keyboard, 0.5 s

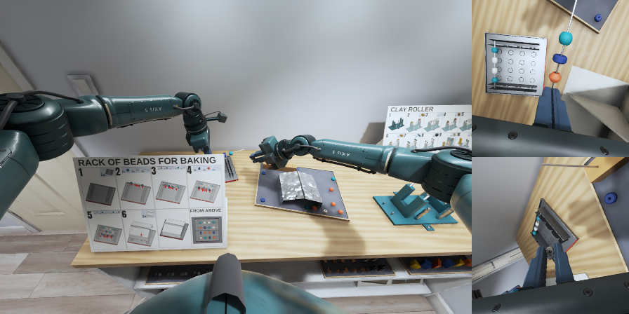R 74 444 506, -64 64 43, 56 77 -30, 13. L -94 404 465, 21 98 3, 11 0 -99, 1. Base. Camera 574, 0 65 76, 100 0 0

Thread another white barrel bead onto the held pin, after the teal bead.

R> a12 r66 s35 i4 q9 j17 x3 L> x1
